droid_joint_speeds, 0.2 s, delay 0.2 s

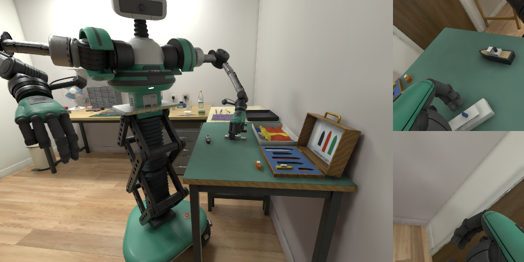R joints 68 109 -84 129 55 -24 38, 414 -396 200, 25 2 -97, 96 9 25, 21, tips 14 29 124, 24 65 125, 7 65 126, -10 40 66, -21 39 60. L joints 11 94 -51 112 128 -31 -85, 300 335 22, 0 0 -100, -36 93 0, 50, tips 15 -14 124, 23 -79 126, 6 -79 126, -10 -40 65, -22 -39 59. Torso joints 316. Base. Camera 845 -413 347, -72 63 -30, 67 74 -4

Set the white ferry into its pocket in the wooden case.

[0.00, 0.00, 0.00, 0.00, 0.00, 0.00, 0.00, 0.78, 0.000, 0.000, 0.000, 0.000, 0.000, 0.000, 0.000, 0.000, 0.000, 0.000, 0.000, 0.000, 0.000, 0.000, 0.000, 0.00, 0.00, 0.00, 0.00, 0.00, 0.00, 0.00, 0.60, 0.000, -0.030, 0.000, 0.000, 0.025, -0.005, 0.000, 0.030, -0.005, 0.000, 0.000, 0.000, 0.000, 0.000, 0.000, 0.000, 0.000, 0.000, 0.00]
